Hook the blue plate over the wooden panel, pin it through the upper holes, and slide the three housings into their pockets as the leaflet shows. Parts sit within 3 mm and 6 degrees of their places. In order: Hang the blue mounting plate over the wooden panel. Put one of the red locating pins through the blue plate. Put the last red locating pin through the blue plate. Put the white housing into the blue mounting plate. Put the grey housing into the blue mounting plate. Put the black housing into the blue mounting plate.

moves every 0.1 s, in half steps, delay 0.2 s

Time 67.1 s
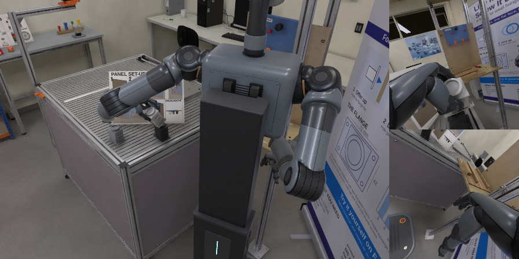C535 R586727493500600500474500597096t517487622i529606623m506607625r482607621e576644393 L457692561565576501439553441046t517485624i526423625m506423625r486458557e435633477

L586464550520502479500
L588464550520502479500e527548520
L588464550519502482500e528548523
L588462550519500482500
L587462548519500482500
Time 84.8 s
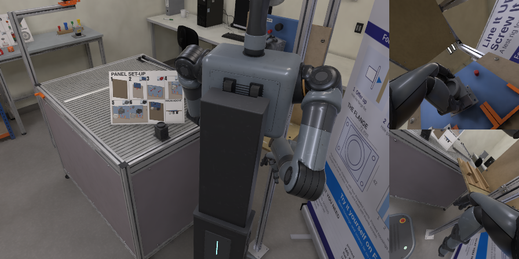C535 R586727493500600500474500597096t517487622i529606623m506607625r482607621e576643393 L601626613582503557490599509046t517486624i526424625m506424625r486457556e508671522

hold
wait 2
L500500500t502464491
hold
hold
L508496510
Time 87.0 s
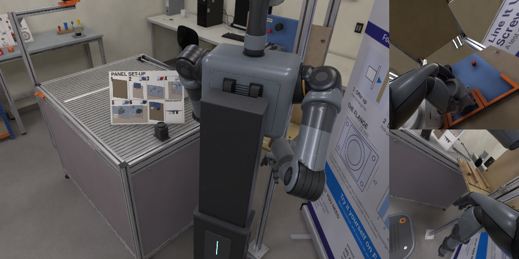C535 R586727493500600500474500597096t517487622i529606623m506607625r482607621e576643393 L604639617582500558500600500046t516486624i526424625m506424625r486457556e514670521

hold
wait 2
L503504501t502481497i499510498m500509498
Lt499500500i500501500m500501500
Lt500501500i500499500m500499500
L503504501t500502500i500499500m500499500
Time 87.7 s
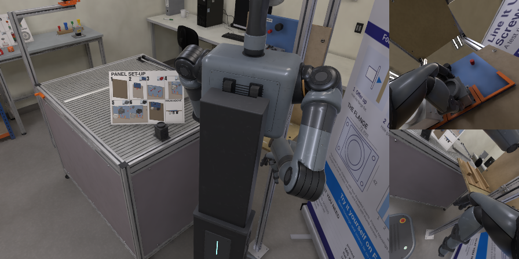C535 R586727493500600500474500597096t517487622i529606623m506607625r482607621e576643393 L603640617582500558500600500046t517486624i526423625m506423625r486457556e515670520

Lt500501500i500498500m500498500
L500502500t500502500i500498500m500498500
L489500487t500506500i501492500m500492500r500502504
L474500471t500509499i501487499m500486499r500503506
L459498456t500507500i501490500m500490500r500502507
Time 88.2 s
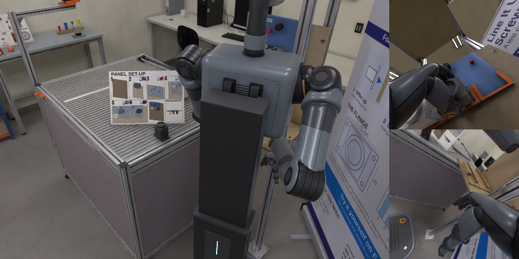C535 R586727493500600500474500597096t517487622i529606623m506607625r482607621e576643393 L603641617582500558500600500053t516490624i527420625m506420625r486457556e513671519

L446502448498502501500i500496500m500496500r500501506
L429516455493504505500t500501500r500500505
L414532467486504508500
L410546483482506509500t501499500i500501500
L411556496483506511500
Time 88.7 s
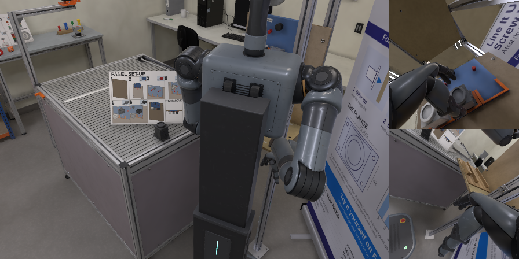C535 R586727493500600500474500597096t517487622i529606623m506607625r482607621e576643393 L589643606582505557497600496071t516497624i528410625m506409625r487460566e497675507

L412562504483506513500
L413564508483506513500
L416566509482506514500
L416566509482504515500
L415566507483504517500
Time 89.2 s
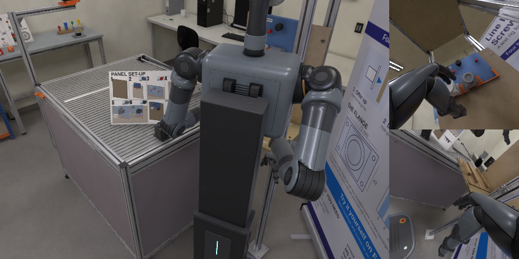C535 R586727493500600500474500597096t517487622i529606623m506607625r482607621e576643393 L565660605584523550485597480070t517496624i527410625m506410625r487460567e474670504

L414564505481504518500
L413562503482504520500
L413562501482504520500
L412558495480506521500
L413556491481504522500e444454500
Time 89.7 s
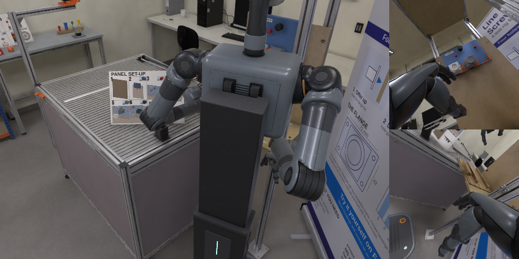C535 R586727493500600500474500597096t517487622i529606623m506607625r482607621e576643393 L542678606580545541468588466070t517496624i527410625m506410625r487460567e456660504

L411552485481504522500
L409548480481504522500
L406540474480504525500
L406534468480504527500
L406528463480502527500
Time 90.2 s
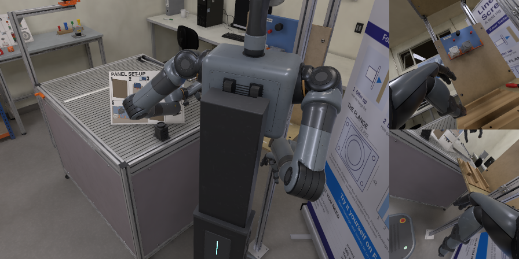C535 R586727493500600500474500597096t517487622i529606623m506607625r482607621e576644392 L518693601570566527450572452070t517496624i527410625m506410625r487460567e441646504

L407522459478502528500
L410516455478502528500
L411510453478502528500
L410508451477502530500
L412506450477502530500
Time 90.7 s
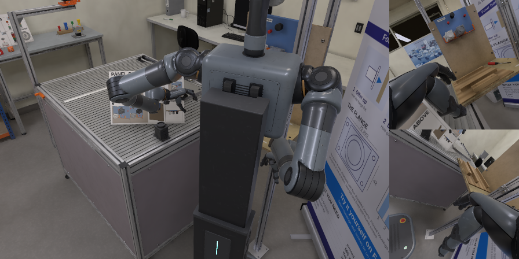C535 R586727493500600500474500597096t517487622i529606623m506607625r482607621e576644393 L492700590551585511434547442070t517496624i527410625m506410625r487460567e429624501

L415506451477502530500
L417508453477500530500
L428514459480500527500
L440520467483500524500
L460522479486500520500
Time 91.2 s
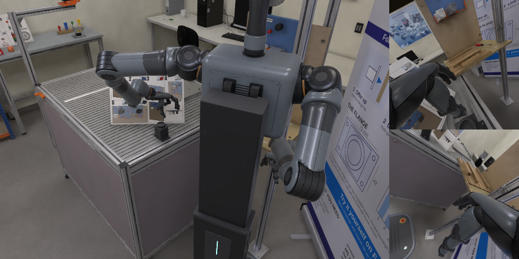C535 R586727493500600500474500597096t517487622i529606623m506607625r482607621e576644393 L468703576525596492425514436070t517496624i527410625m506410625r487460567e426602503

L479522491491500514500
L492516497
hold
hold
hold
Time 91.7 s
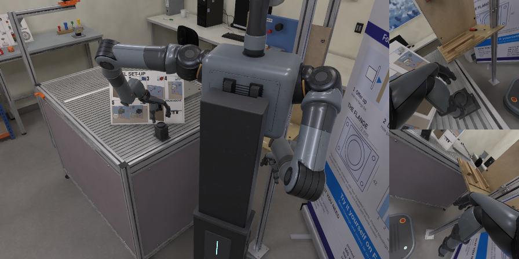C535 R586727493500600500474500597096t517487622i529606623m506607625r482607621e576644392 L460708572513598483424499435070t517496624i527410625m506410625r487460567e427599506

hold
hold
L498514501498498501500t500499500i500501500m500501500
L497530499t500492500i500504500m500504499r500500499
L497540499t500498500i500501500m500501500r500500501
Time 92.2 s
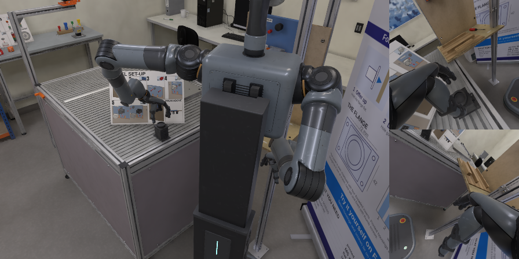C535 R586727493500600500474500597096t517487622i529606623m506607625r482607621e576644392 L460708571513598483424499435070t517496624i527410625m506410625r487460567e427599507

L497546499t500490500i500505500m500505500r500500498
L498548501t500503500i500499500m500500501r500500501
L498546501
L500538500m500498500r500500501
L500528500
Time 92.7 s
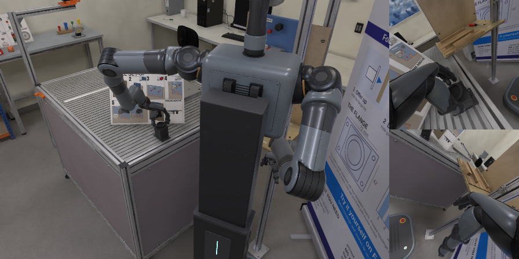C535 R586727493500600500474500597096t517487622i529606623m506607625r482607621e576644392 L460720571514598483424499434061t517491624i527413625m506413625r487460566e427610508

L500514500
hold
L500500500
hold
Lt500498500i500503500m500503500
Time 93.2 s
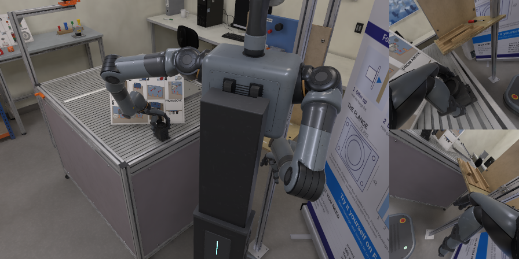C535 R586727493500600500474500597096t517487622i529606623m506607625r482607621e576644392 L460725571513598483424499435066t517495624i527412625m506412625r487460567e428613508

Lt500496500i500505500m500505500
Lm500505500
Lt500496500i500505500m500505500
Lt500496500i500505500m500505500
Li500505500m500505500
Lt500496500i500505500m500505500
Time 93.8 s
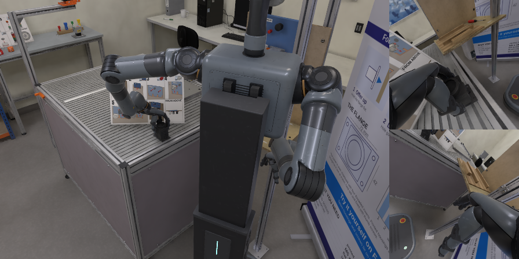C535 R586727493500600500474500597096t517487622i529606623m506607625r482607621e576644393 L460725571513598483424499434055t517490624i527419625m506418625r487460567e428613508

Lt500496500i500505500m500505500
Lt500501500i500505500m500501500
Lt500489498i500505499m500505498r500500499
Lt501475496i499510498m500511497r500500497
Lt503464491i499515497m500515495
L502496499t503466492m500515495r500500497
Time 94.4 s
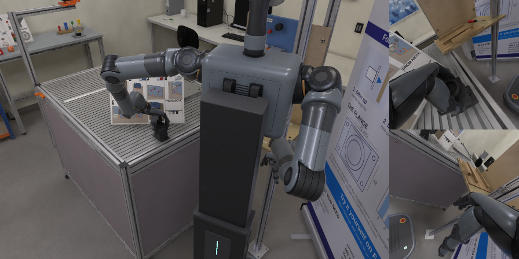C535 R586727493500600500474500597096t517487622i529606623m506607625r482607621e576644393 L460725571513598483424499435048t517488624i526423625m506423624r487460566e428613508

L502480499t503465491i499518496m500518495r500500497
L504464499501500497500r500500497
L516456498506504489500t504466491r500500497
L534456493512508480500
L555462492515510473500r500500497e497522458
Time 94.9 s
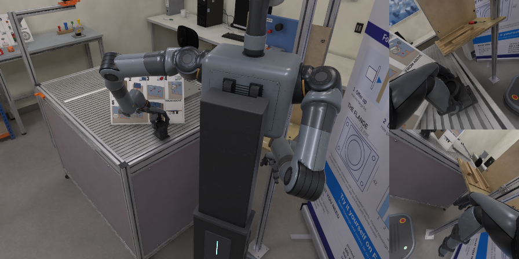C535 R586727493500600500474500597096t517487622i529606623m506607625r482607621e576644393 L460720571515598484424501435046t516486623i526424624m506423624r487460561e427609507

L573470489517510468500
L584476489517510468500
L588480490517510468500r500499498
L593482490517508466500
L596482489519508465500
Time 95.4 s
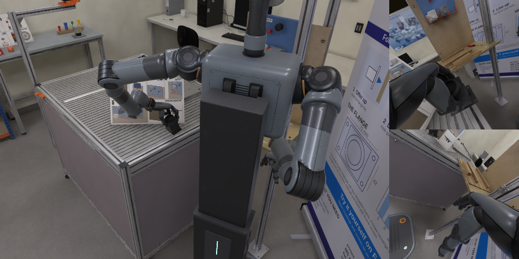C535 R586727493500600500474500597096t517487622i529606623m506607625r482607621e576644393 L478711569539592496423530444046t517486623i526424624m506423624r487460558e427618496

L599482490519508465500r500498499
L603480488517506466500
L603476490517504466500
L606472491517504468500
L607470493516504470500
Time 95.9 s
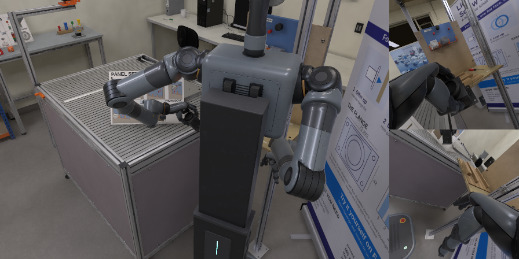C535 R586727493500600500474500597096t517487622i529606623m506607625r482607621e576644392 L506705567566575507434562457046t517486623i526424624m506423624r486457556e434636490

L606466496516502470500
L604462496514500471500
L602460497515498473500
L600456498514498475500
L599450501515498477500
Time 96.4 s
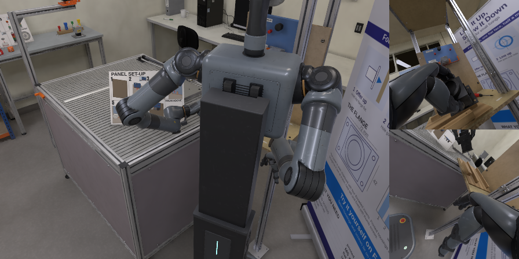C535 R586727493500600500474500597096t517487622i529606623m506607625r482607621e576644393 L535695566584552516454583469046t517486623i526424624m506423624r486457556e446652488

L598446503513496478500
L595444506513494478500
L593440507512494480500
L589436509512494482500
L586430512513492484500
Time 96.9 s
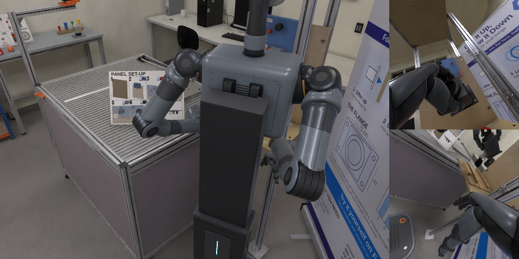C535 R586727493500600500474500597096t517487622i529606623m506607625r482607621e576644393 L561680568592530525474594479046t517486623i526424624m506423624r486457556e461664489

L583428515512490487500
L581426520513490489500
L579424521513490491500e578526513
L576420524512488491500e574520521
L571420528512486493500e568514532
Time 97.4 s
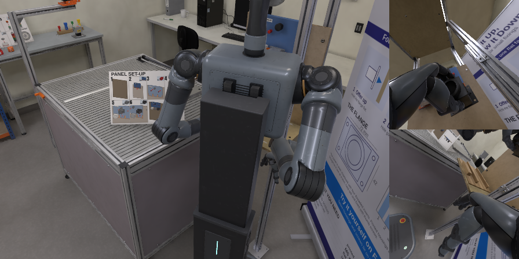C535 R586727493500600500474500597096t517487622i529606623m506607625r482607621e576644393 L584660572593515534488599489046t517486623i526424624m506423624r486457556e480673492

L569420534513486495500
L568420538514486497500
L569422544513486499500
L566428549513484499500
L563440553511484502500
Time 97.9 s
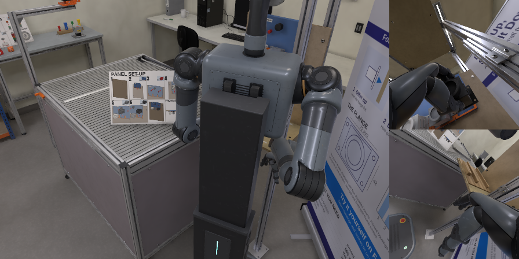C535 R586727493500600500474500597096t517487622i529606623m506607625r482607621e576643393 L603639582588505547494600500046t517486623i526424624m506423624r486457556e500675502

L557456553510486505500e557486553
L543474544508490503500e535486551
L527488532505494502500t505465491e522488534
L511496517503496503500e512494515
L502500506e503498503
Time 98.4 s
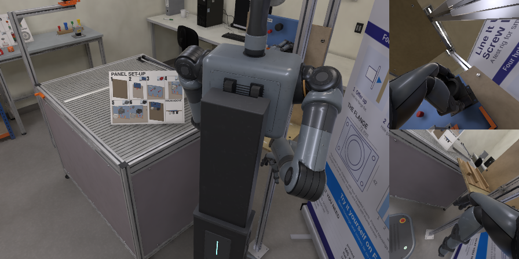C535 R586727493500600500474500597096t517487622i529606623m506607625r482607621e576643393 L618626595583502556492599508046t517486624i526424624m506423624r486457556e515672514

hold
hold
hold
hold
hold
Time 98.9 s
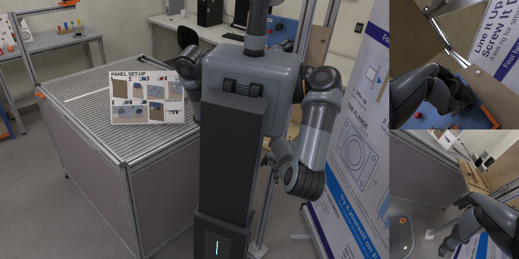C535 R586727493500600500474500597096t517487622i529606623m506607625r482607621e576643393 L619626596582503558490599509046t518486624i526424624m506424624r486457556e515672514

L505498509501498502500
L514496518501498504500e505494524
L516496520e504492528
L515502518t502465491e506492521
L508512510
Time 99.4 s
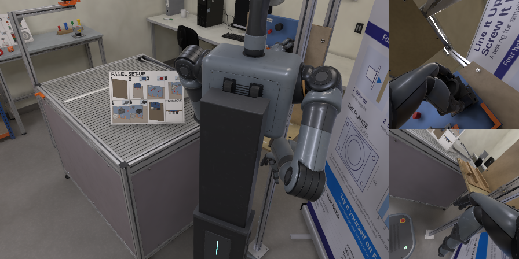C535 R586727493500600500474500597096t517487622i529606623m506607625r482607621e576643393 L621625599581504558489599510046t518486624i526424624m506424624r486457556e516670518

L503516501
L504516500
L504512500499500498500
L501518502489500489500e506502489
L496524506482500481500e508504482
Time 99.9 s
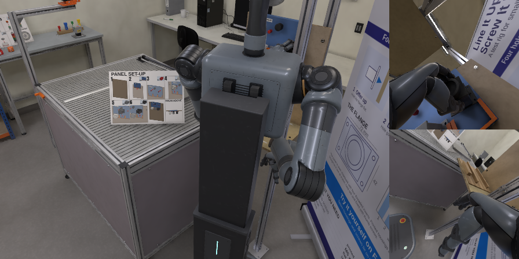C535 R586727493500600500474500597096t517487622i529606623m506607625r482607621e576643393 L622629600581503558489599509046t517486624i526424624m506424624r486457556e517670518

L496536506486500486500e499504492
L497544503e488502502
L501542502e485500510
L500534500e488500509
L500522500500500500500
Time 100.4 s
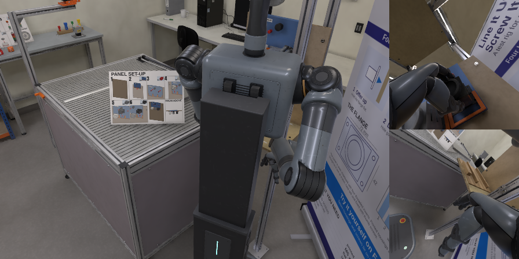C535 R586727493500600500474500597096t517487622i529606623m506607625r482607621e576643393 L621638600581501558499600501046t517486624i526424624m506424624r486457556e515671517

hold
hold
hold
hold
Lt501482497i499509499m500509498
L503504501t500501500i500501500m500501500
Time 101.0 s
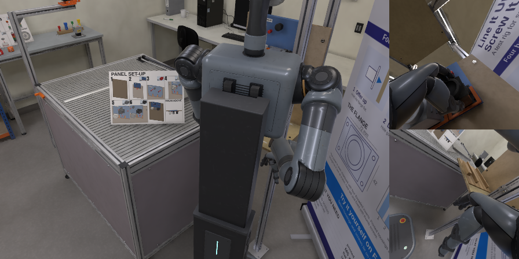C535 R586727493500600500474500597096t517487622i529606623m506607625r482607621e576643393 L621640600581500558499600501046t518486624i526424624m506424624r486457556e515671518

Li500499500m500499500
Lt500502500i500499500m500499500
Lt500501500i500498500m500498500
L500504500t500502500i500498500m500498500
L489502489t500507500i501492500m500492500r500502504
L477500474t500509500i501487500m500487500r500503506
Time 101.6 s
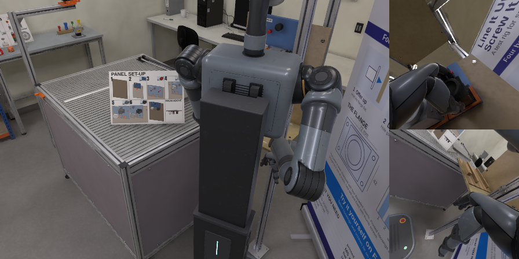C535 R586727493500600500474500597096t517487622i529606623m506607625r482607621e576643393 L621641600581501558499600501052t517488624i527420625m506420625r486457556e515671518

L461498461i501487500m500488500r500502507
L448498454t499503500i500496500m500495500r500501506
L430502456i500502500m500501500r500500505
L418506465
L419508473
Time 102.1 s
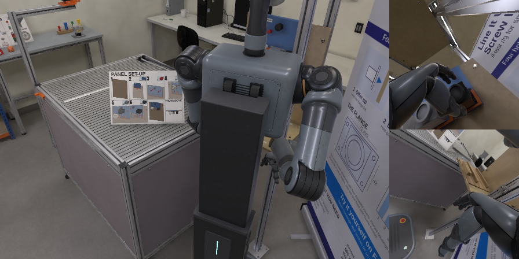C535 R586727493500600500474500597096t517487622i529606623m506607625r482607621e576643393 L612641592581501558498600500073t517497624i528407625m506408625r487460564e504674507

L428508481
L446506487
L464504490
L483502494
hold
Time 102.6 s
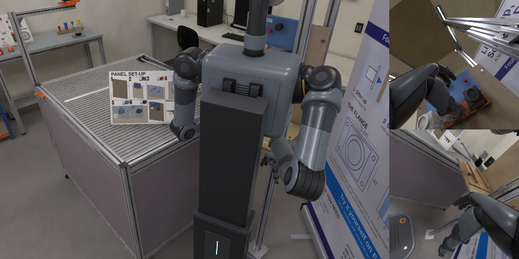C535 R586727493500600500474500597096t517487622i529606623m506607625r482607621e576643393 L593643586581501558498600500071t517497624i528410625m506410625r487460566e489674500

L501500502
hold
hold
hold
hold
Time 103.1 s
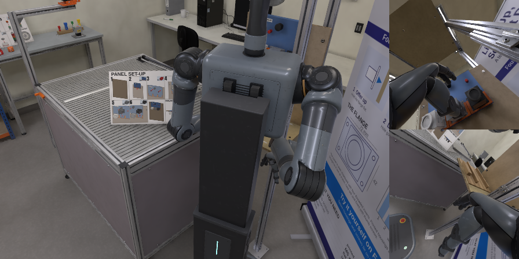C535 R586727493500600500474500597096t517487622i529606623m506607625r482607621e576643393 L592643586581501558498600501071t517497624i528410625m506410625r487460566e488674500

hold
hold
hold
hold
hold
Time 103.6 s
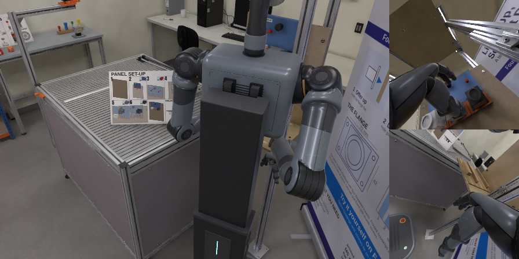C535 R586727493500600500474500597096t517487622i529606623m506607625r482607621e576643393 L592643585581501558499600501071t517497624i528410625m506410625r487460566e488674500

hold
hold
hold
hold
hold
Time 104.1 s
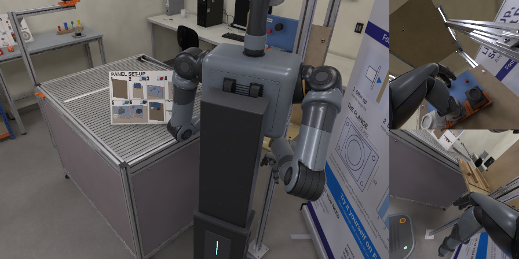C535 R586727493500600500474500597096t517487622i529606623m506607625r482607621e576643393 L592643586581501558499600501071t517497624i528410625m506410625r487460566e488674500

done
